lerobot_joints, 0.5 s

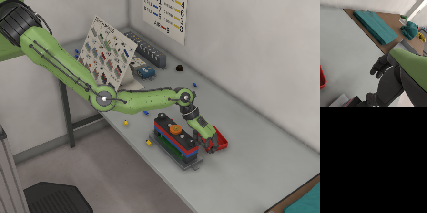R joints 30 35 53 -66 57, 538 -572 120, -1 1 -100, 33 -95 -1, 42, tips 12 23 123, 24 80 126, 6 80 125, -10 40 66. Torso joints 835. Base. Camera -230 -1293 1085, 49 63 -60, 80 -60 2
{"j1.pos": 29.7, "j2.pos": 35.4, "j3.pos": 52.7, "j4.pos": -66.3, "j5.pos": 57.3, "grip.pos": 43, "thumb_x.pos": 11.9, "thumb_y.pos": 23.2, "thumb_z.pos": 123.1, "index_x.pos": 24.1, "index_y.pos": 79.7, "index_z.pos": 125.6, "middle_x.pos": 6.1, "middle_y.pos": 80.0, "middle_z.pos": 125.2, "ring_x.pos": -9.9, "ring_y.pos": 40.3, "ring_z.pos": 65.7, "t1.pos": 835.1, "forward.pos": 0.0, "left.pos": 0.0, "turn_left.pos": 0.0}

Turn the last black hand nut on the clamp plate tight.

{"j1.pos": 25.5, "j2.pos": 36.6, "j3.pos": 58.5, "j4.pos": -71.6, "j5.pos": 63.9, "grip.pos": 57, "thumb_x.pos": 14.3, "thumb_y.pos": 9.6, "thumb_z.pos": 124.8, "index_x.pos": 24.1, "index_y.pos": 79.2, "index_z.pos": 125.6, "middle_x.pos": 6.1, "middle_y.pos": 80.1, "middle_z.pos": 125.1, "ring_x.pos": -9.9, "ring_y.pos": 40.4, "ring_z.pos": 65.4, "t1.pos": 835.1, "forward.pos": 0.0, "left.pos": 0.0, "turn_left.pos": 0.0}
